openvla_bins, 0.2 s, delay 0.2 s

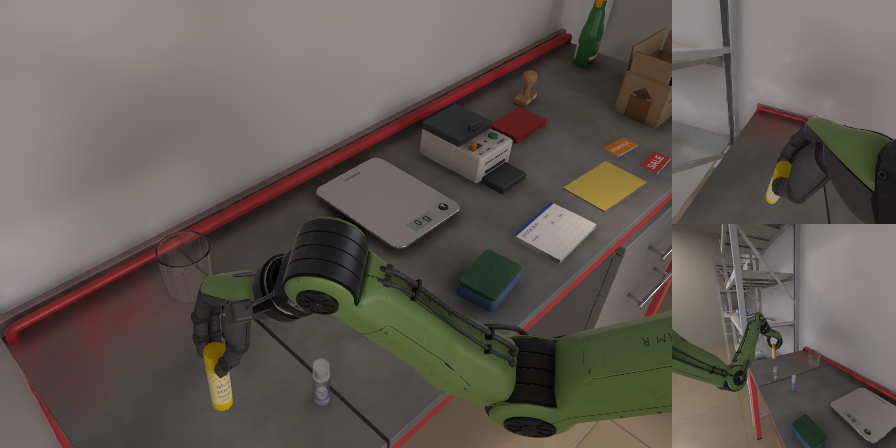R -135 147 706, -28 84 46, -58 -53 62, 18, tips 15 30 124, 21 63 125, 4 63 125, -12 57 122. Camera 1435, 0 -76 -65

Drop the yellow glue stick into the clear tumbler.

115 100 143 129 138 135 8 128 128 128 128 128 128 128 128 128 128 128 128
